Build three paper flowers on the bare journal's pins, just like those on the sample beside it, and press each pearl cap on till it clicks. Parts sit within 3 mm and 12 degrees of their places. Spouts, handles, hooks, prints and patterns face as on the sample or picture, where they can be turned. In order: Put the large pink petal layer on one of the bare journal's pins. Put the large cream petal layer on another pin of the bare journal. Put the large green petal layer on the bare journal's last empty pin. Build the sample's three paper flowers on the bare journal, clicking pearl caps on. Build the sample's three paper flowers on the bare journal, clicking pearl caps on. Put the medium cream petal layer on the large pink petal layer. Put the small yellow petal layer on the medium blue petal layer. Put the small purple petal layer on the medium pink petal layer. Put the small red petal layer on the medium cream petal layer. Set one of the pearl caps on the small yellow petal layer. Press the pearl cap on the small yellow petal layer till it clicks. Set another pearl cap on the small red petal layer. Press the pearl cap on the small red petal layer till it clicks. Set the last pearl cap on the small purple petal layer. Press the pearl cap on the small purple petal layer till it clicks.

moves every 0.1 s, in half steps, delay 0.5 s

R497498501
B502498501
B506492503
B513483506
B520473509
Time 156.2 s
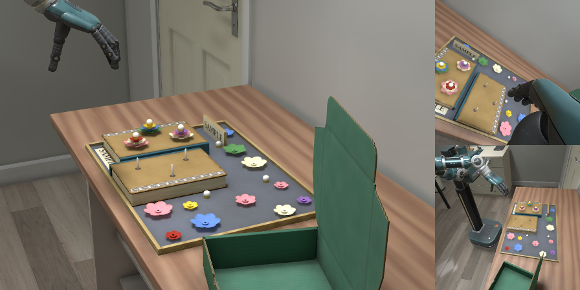C523 R434600593500600499596501528096t515488623i521606624m504606625r487607622l472604602e360540521

B527465512
B531459515
B535455516
R498500506 B537452517
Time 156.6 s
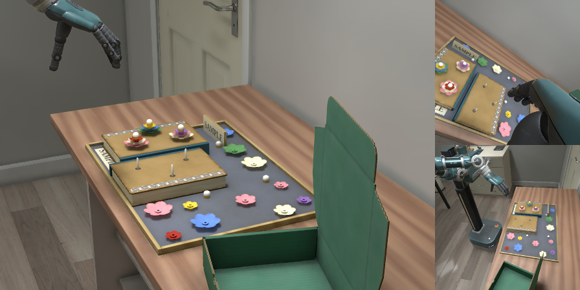C523 R436600592500600499596500528096t515488623i521606624m504606625r487607622l472604602e362541520

B539450518
B539450518
B538452518
B535455516
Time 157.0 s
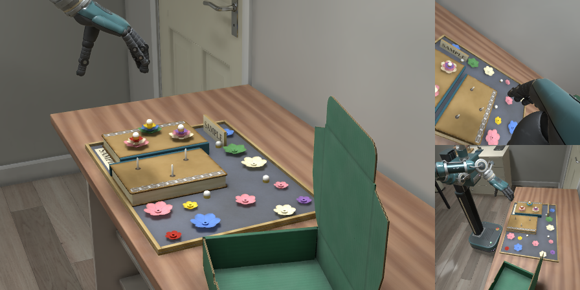C523 R452600585500600500595501532096t515488623i521606624m504606625r487607622l472604602e378541511

B531459515
B526465512
B521473510
B514481507
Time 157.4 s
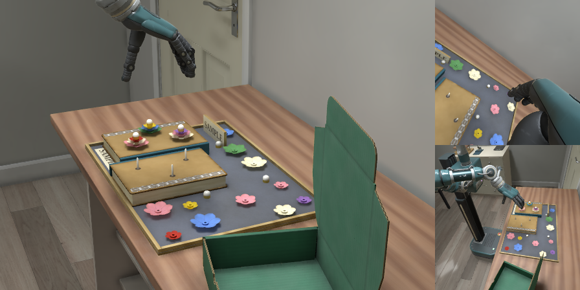C523 R475601577499600500593501536096t515488623i521606624m504606625r487607622l472604602e404541501

B508490504
hold
hold
hold
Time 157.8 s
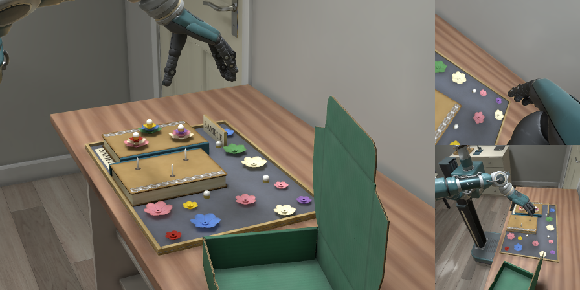C523 R493601572499600499592501540096t515488623i521606624m504606625r487607622l472604602e427540492

hold
hold
hold
hold
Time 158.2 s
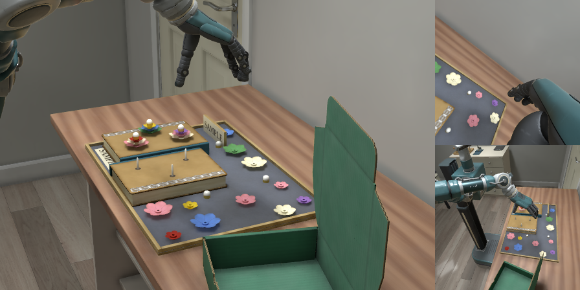C523 R497600571500600499591501541096t515488623i521606624m504606625r487607622l472604602e434540490

hold
hold
Ri499500500m500493500r500499500
Ri497500500m500467494r500480501l501492504
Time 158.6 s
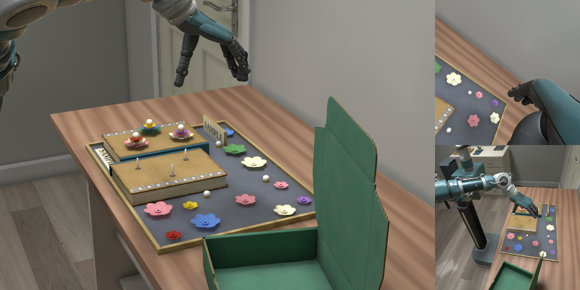C523 R497601571500600499591501541096t515488623i521606624m504606625r487607622l472604602e434541490

Ri495500500m501445473r501448487l503463506
Ri495500500m502449457r502437457l507439486
Rm502472461r502458447l506446460
Rm501491478r502486461l505473456
Rm500497491r501499487l501496474
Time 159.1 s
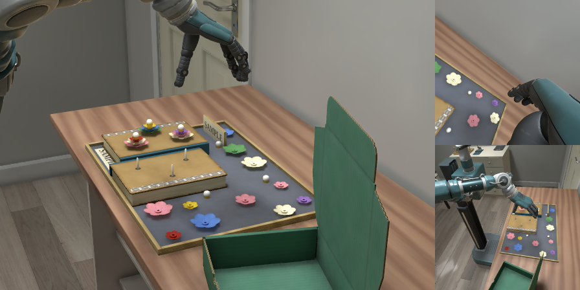C523 R497601571500600499591501541096t515488623i521606624m504602625r487606622l472604602e434541490

Rm500500494r500500498l500500491
Rr500500498
Rr500501497l500500498
Rr500500498l501500498
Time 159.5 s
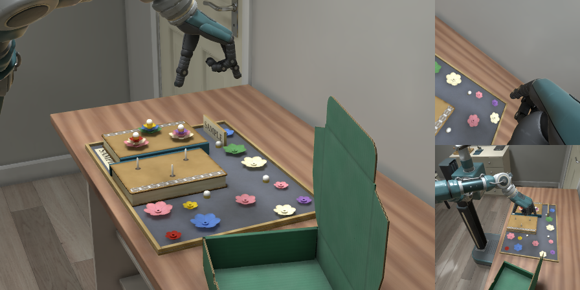C523 R497601571500600499591501541072t515488623i515605624m506544582r489540576l479539579e434541490

Rr500500498
Rl500500498
hold
hold
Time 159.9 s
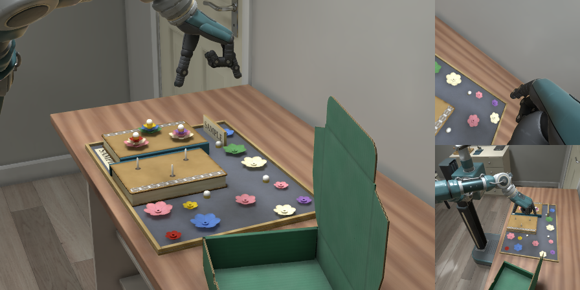C523 R497601571500600499591501541072t515488623i515605624m506544574r490540568l479538563e434541490

Rl500501499
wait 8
R491512500500496500500t500502501i500492502
R483528499500492500500t500507502i500487502
R473552497500488500500t500512501i500484497
R463570495500484500500t500513501i500488494
R457584494500480500500i500491489
R454590495501478498500t500505499
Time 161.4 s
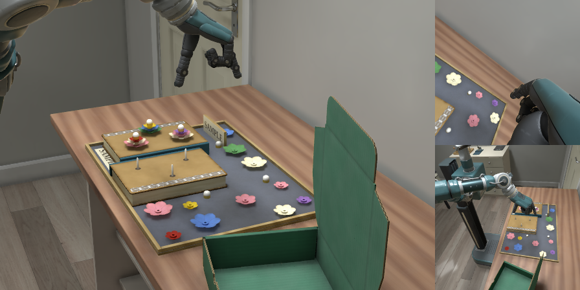C523 R497601571500600499591501541072t515488623i515605624m506544574r490540566l479539559e434541490

R451594496500478500500t500501497i500496492
R452594494500478500500t500505493
R454594495500478500500t500507490e495570472
R454594495498478499500t500504492e495552481
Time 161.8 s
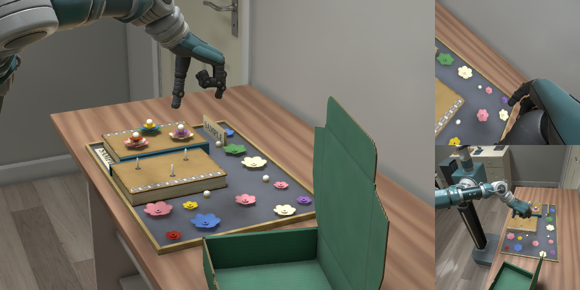C523 R491612570499600499587501550049t515501626i515586621m506544574r490540566l479539559e434547486

R455594498498480499500t500504492e500536489
R458592497500480500500t500502499i500498500e500534491
R462584497500482500500t500505501i501495499m500500498r500500498l500500499e501534494
R470572498500486500500t500501498i500500501m500499500r500500501l501500500e505532498
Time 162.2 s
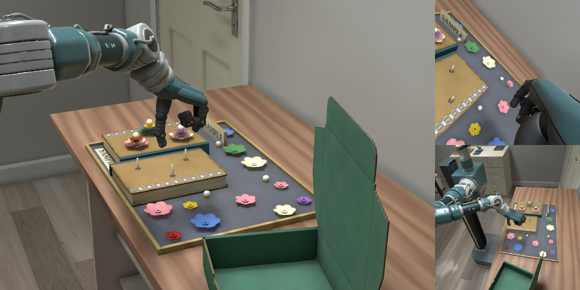C523 R482632569500600500578500563040t515507621i515581611m506544574r490540566l479539559e435562478

R480550500500492500500t500500496i500502500r500500501e506522501
R489530500500496500500t500499496m500500501r500500501l500500501e501514498
R496512500e500502500
R497504501e501498503
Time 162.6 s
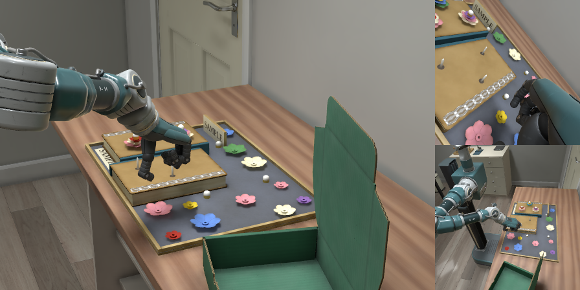C523 R474651567500600500568500574035t515512614i515580611m506544574r490540566l479539559e435573475

Re498498499
hold
hold
hold
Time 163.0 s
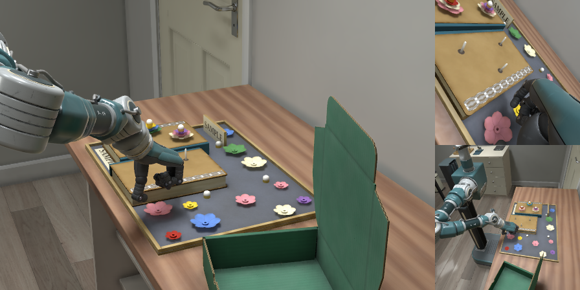C523 R470660567500600500563500577034t515513610i515580611m506543574r490540566l479539560e436579474

hold
hold
R497498503
hold
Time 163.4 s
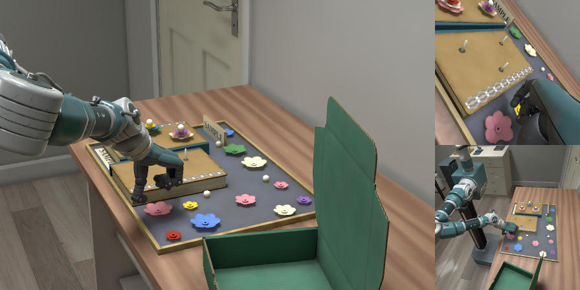C523 R470660567500600500564500577034t515513610i515581611m506544574r490540566l478539560e436580474

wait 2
R500506500
R501514498498498499500
R501524498
R498530499
R497530501
R497524501
R499512502
hold
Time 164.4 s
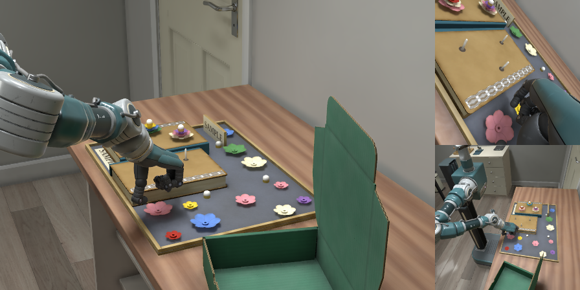C523 R470662567500600500563500578034t515513610i515581611m506544574r490540566l478539560e436581474

R497500501
hold
hold
hold
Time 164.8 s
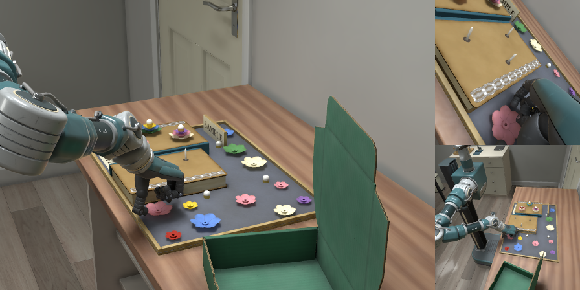C523 R470667566500600499563501578034t515513610i515581611m506544574r490540566l478539560e436587474

R499502502
R499506502
R499508502
R497508501
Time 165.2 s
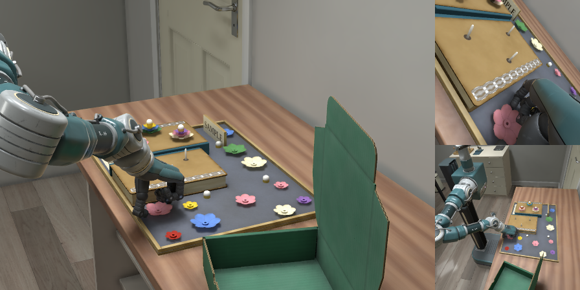C523 R470668566500600499563501578034t515513610i515581611m506544574r490540566l478539560e436587474

R497508501
R497498501
R497498501
hold
hold
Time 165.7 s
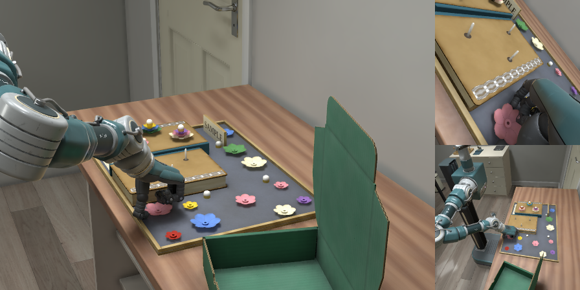C523 R471669566500600499563501578034t515513610i515581611m506544574r490540566l478539560e436588474

hold
hold
R496498500502502501500
R496496500502504501500t500499500
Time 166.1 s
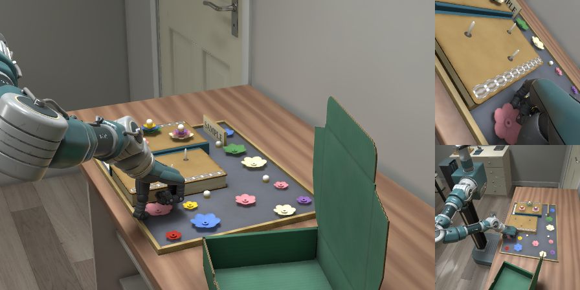C523 R471669566500600499563501578034t515513610i515581611m506544574r490540566l478539560e436588474

R496496500
hold
R497498501
hold
Rt501505497i501495497
hold
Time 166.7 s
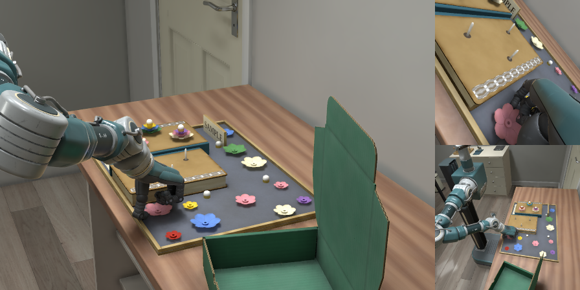C523 R470669566499600500564500577034t515513610i515581611m506544574r490540566l478539560e436587474

Rt501504497
Rt500500501i499500500m500500499r500500499l501500499
Ri500500501m500500498r500500498l501500498
Rm500500497r500500497
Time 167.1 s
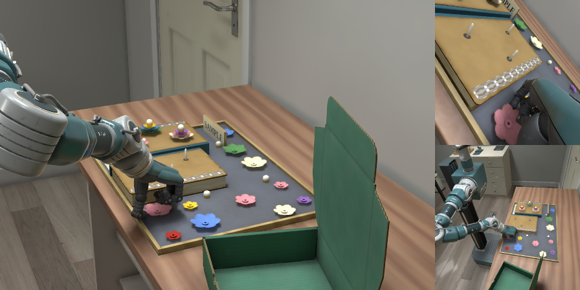C523 R470669566499600500564500577035t515513610i515581611m506544574r490540566l478539560e436587474

Rt500501500i500498499l500500498
Rr500501498
R499498502
Rm500500499
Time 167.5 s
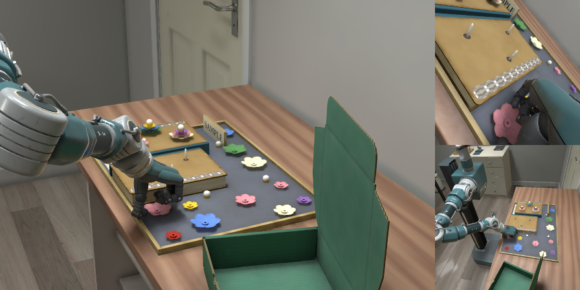C523 R470668566499600500564500577030t516516607i516578608m506544574r490540566l479539560e436586474

R499494502
R497490501
R497482503
R497476503t500502498i500499499
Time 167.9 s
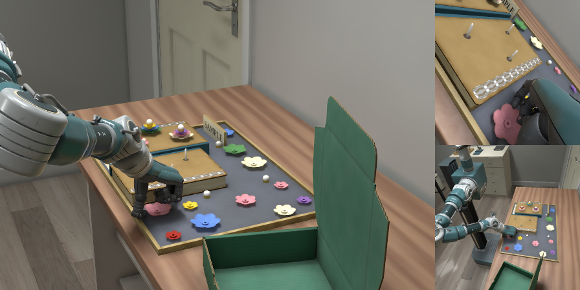C523 R470669566499600500564500577031t516515609i516578608m506544571r490540563l479539557e436587474

R499472502
R499472502t500500499i500499500m500500504r500499504l500500503
R497478501t500501500i500498500r500499503l500500502
R497488503t500501500m500500501r500500501l500500501
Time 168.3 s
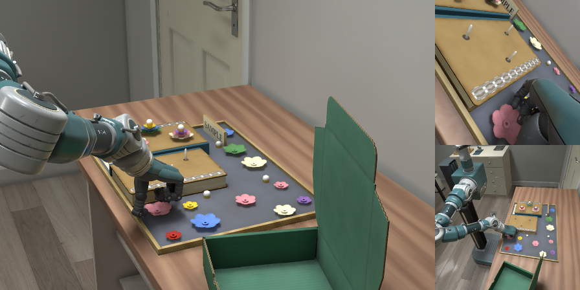C523 R470668566499600500564500577030t516515609i516577608m506544570r490541563l479539557e436585474

Rr500501498l500500498
Rm500500498
hold
R499494506
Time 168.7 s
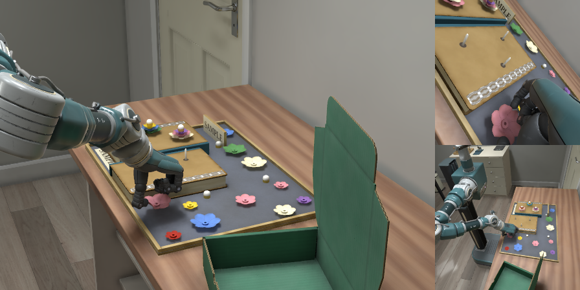C523 R470662566500600500564500577028t516517607i516576607m506544571r490541563l479539558e436580474

R503482514498496499500l501500500
R507474529498490499500r500500501l501500501
R510470546496486498500i500501500m500500501
R514470558496482500500l500500501e515676520
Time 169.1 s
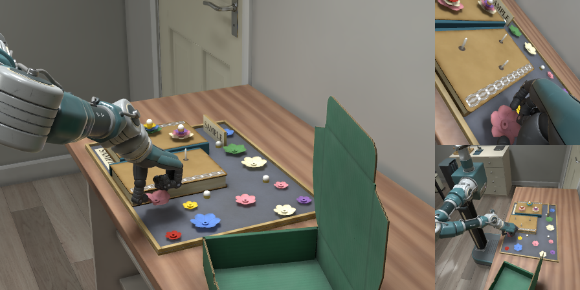C523 R470661566499600500564500577026t516518607i516574607m506544572r490541564l478539558e436578474

R517470571496476500500
R520468585494470499500
R520470594493466501500
R520470598491464500500
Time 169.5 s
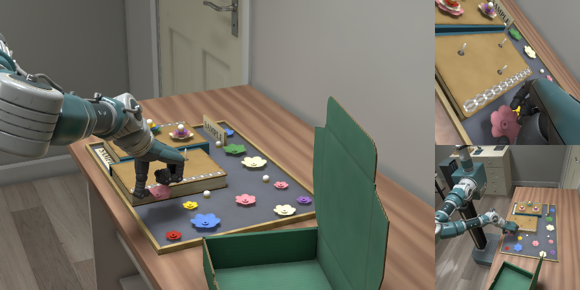C523 R471658569500600499562501579026t516518607i516574607m506544572r490541564l479539557e436583474

R520474598492464499500
R521478597494466499500
R519484587496470500500
R516492574496474498500
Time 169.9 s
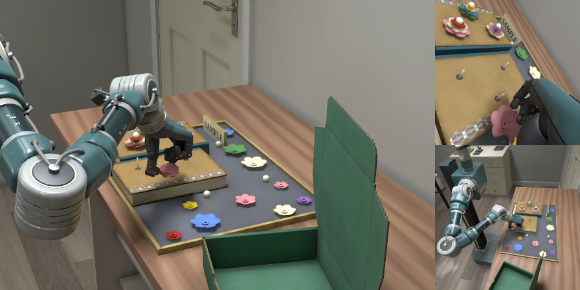C523 R474652582500600496548503587027t516518607i516575607m506544573r490541564l479539558e443618484

R511500550496482498500
R505506528498490499500
R502506512
R498506504
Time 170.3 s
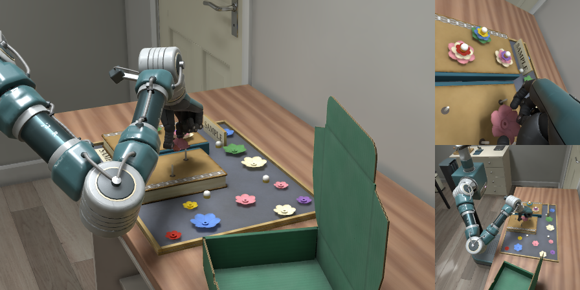C523 R479647602502600491525509596027t516518607i516575607m506544573r490541564l479539558e460630510

Rr500499501
hold
hold
R498508499
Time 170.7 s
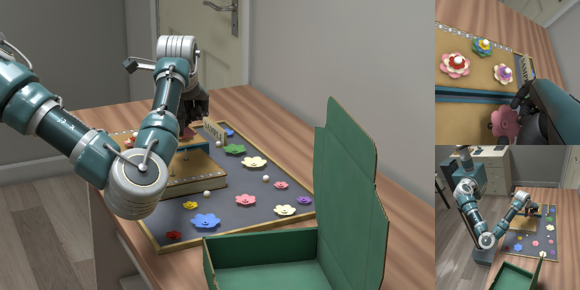C523 R482647613503599488511512599027t516518607i516575607m506544573r490541564l479539558e466631523

R499518497
R499524497
R498522499
R499516502
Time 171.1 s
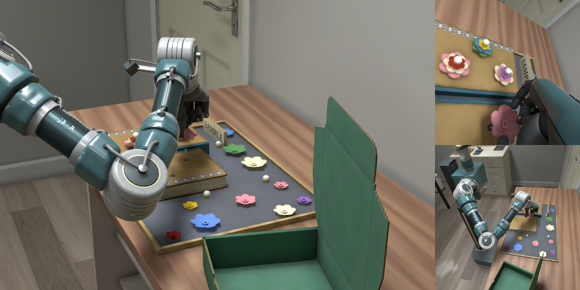C523 R482647613503599488511511599027t516518607i516575607m506544573r490540565l479539558e466632523

R499510502
R499504502
R497504501
R497504501
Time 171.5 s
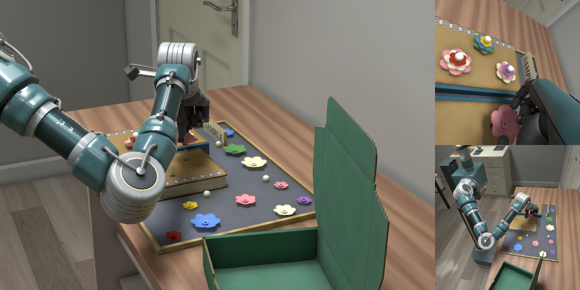C523 R482650613503599489511511599027t516518607i516575607m506544573r490540565l479539558e465633522

R497506501
hold
hold
hold
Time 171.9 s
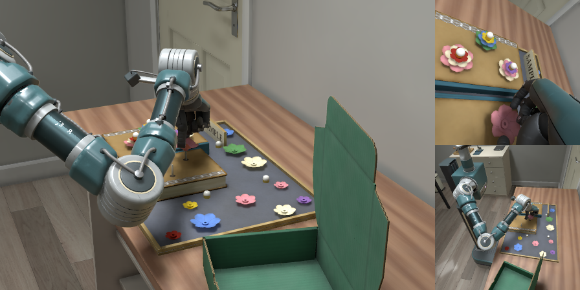C523 R483653613503599488511511599027t516518607i516575607m506544573r490540565l479539558e464634521

R497504501
R497508501
R497514501
R497516501
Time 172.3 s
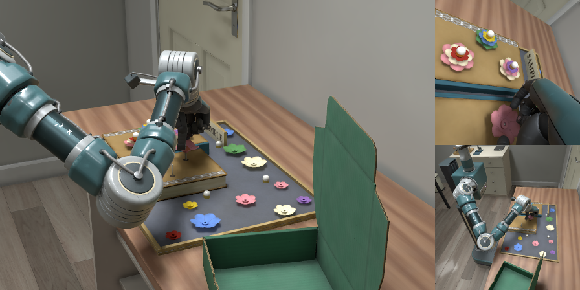C523 R483654613503599489511511599027t516518607i516575607m506544573r490540565l479539558e464634521

R497516501
R499512502
R499508502t500499500m500500501
R497506501i500502500l500500501
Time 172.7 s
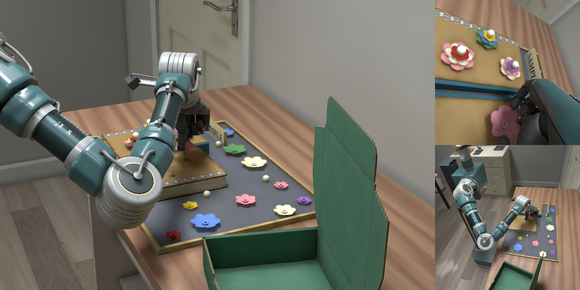C523 R483655613503599488511511599027t516518607i516575607m506544573r490540565l479539558e463634521

Rt500498500m500500502r500500501
Rt500498500i500503500
Rt500497502i499503502
hold
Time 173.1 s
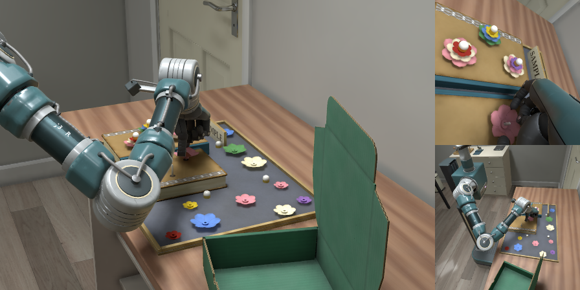C523 R483658613503599489511511599027t516518607i516575607m506544573r490540565l479539558e462635520

hold
Ri500500501
hold
hold
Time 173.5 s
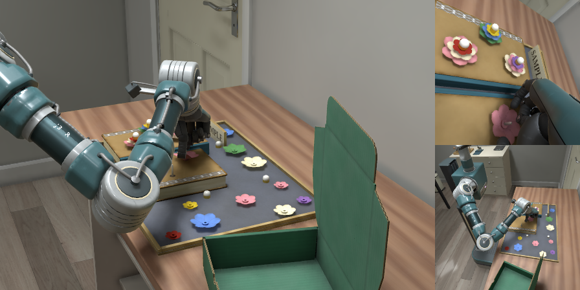C523 R483659613503599489511511599029t516516607i516577607m506544574r490540566l479539559e462636520

hold
hold
hold
hold
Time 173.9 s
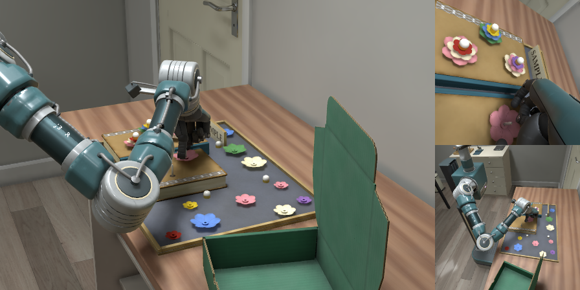C523 R483659613503599489511511599033t516514609i515580609m506544575r490540566l479539559e462636520

hold
hold
hold
hold
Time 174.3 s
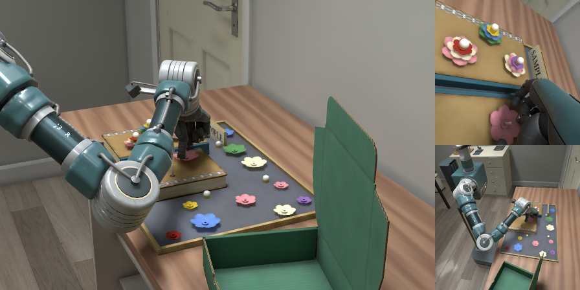C523 R483659613503599489511511599033t516514609i516580610m506544575r490540566l479539559e462636520

hold
hold
hold
hold
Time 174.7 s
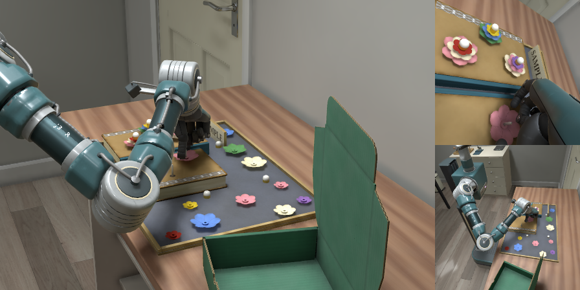C523 R483659613503599489511511599033t516514609i516580610m506544575r490540566l479539559e462636520

R503488503501498498500
R511480505501496498500t499499501
R538482508504492502500
R565494511507486503500
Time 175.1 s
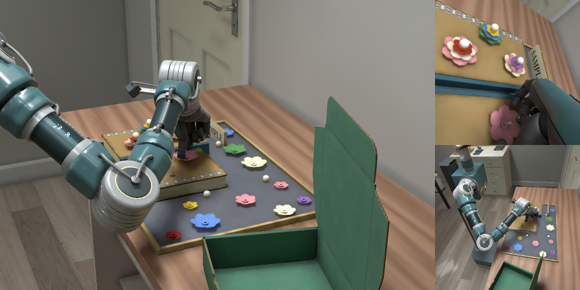C523 R483659613503599489511511599033t516514609i516580610m506544575r490540566l479539559e462636520

R586506513509482504500i500501501
R593512517509480504500
R593518517507482503500
R590522518508484501500
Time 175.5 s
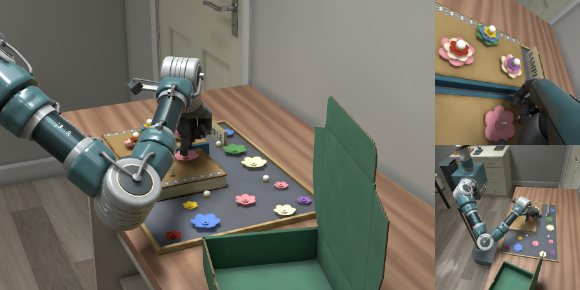C523 R484657613504599489509510599033t516514609i516580610m506544575r490540566l479539559e463635521

R577524514506486501500
R562524512504490500500
R541518507
R522510505
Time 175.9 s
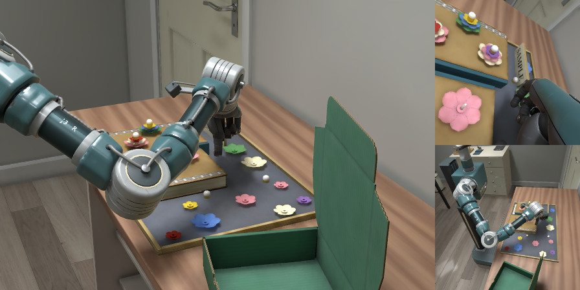C523 R502658617501600495496505600034t515513610i515581611m506544575r490540566l479539559e466633527

R508504501
hold
R498500499500500500500
R497500501
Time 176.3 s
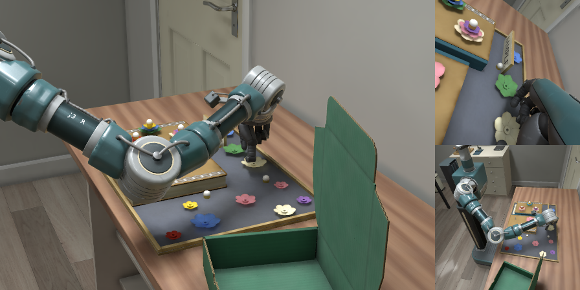C523 R518663620500600499488501599034t515513610i515581611m506544575r490540566l479539559e470631537

hold
hold
R500506500501498498500
R504512500
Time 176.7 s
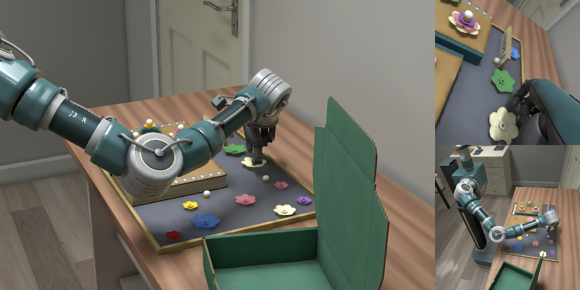C523 R520664620500600499488501599034t515513610i515581611m506544575r490540566l479539559e471631539

R502516501
R499514502
R497512501
hold
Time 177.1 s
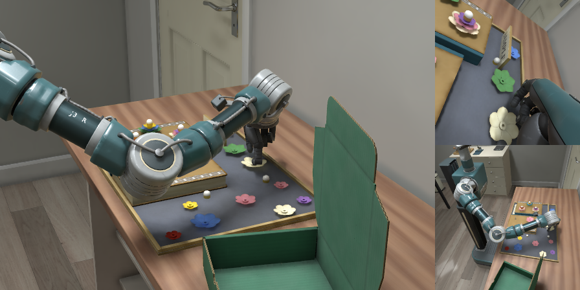C523 R520665620500600500487500599034t515513610i515581611m506544575r490540566l479539559e471631539

R497502501
Rt501503497i500497497
Rt500501500i500499500
Rt500501500i500498500m500500498r500500498l500500499
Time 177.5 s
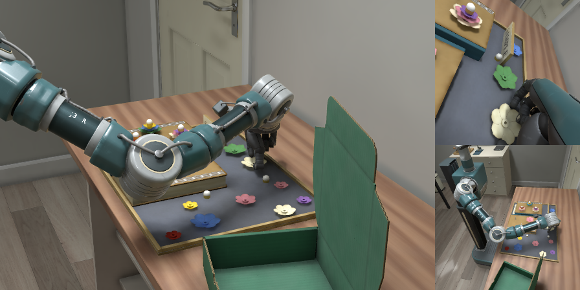C523 R521668620501600500487500599034t515513610i515581611m506544575r490540566l479539559e470632540

Rt501503498i501497498m500500499r499500500l500500501
Rt500502499i500498499r500500499l500500499
Rm500500498r500501499
Rr500501498l501500498
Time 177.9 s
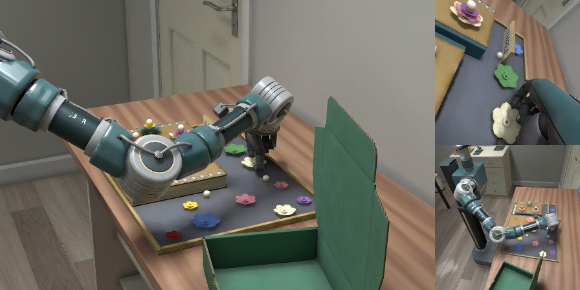C523 R521669620501600500487500599032t516515608i516579609m506544575r490540566l479539559e470632540

Rt500501500m500500498r500501498
Ri500499499l500500498
Rm500500499r500500499
hold
